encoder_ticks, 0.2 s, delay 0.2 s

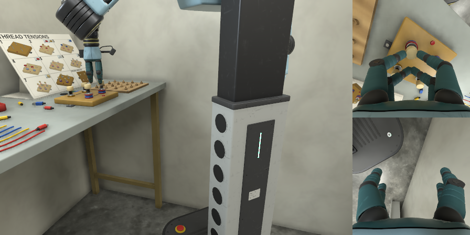R joints -12 5 -13 26 -51 -2 90, 134 -260 528, 22 -1 -98, 88 -42 20, 112, tips 19 -66 131, 19 66 131, -19 66 131, -19 -66 131. L joints -9 48 0 109 48 -94 2, 373 388 917, 0 0 -100, -98 21 0, 17, tips 19 17 130, 19 -16 130, -19 -5 126, -19 5 126. Torso joints 829. Base. Camera -653 503 1076, 86 -40 -31, -42 -91 -1
1915,2110,1897,2342,1467,2029,3076,112,19,-66,131,19,66,131,-19,66,131,-19,-66,131,1950,2598,2052,3290,2592,976,2067,17,19,17,130,19,-16,130,-19,-5,126,-19,5,126,829,0,0,2048

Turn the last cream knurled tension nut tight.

1916,2107,1906,2338,1461,2032,3074,112,19,-66,131,19,66,131,-19,66,131,-19,-66,131,1978,2645,1999,3278,2629,1007,1851,2,19,-9,117,19,20,108,-19,19,110,-19,-19,109,829,0,0,2048
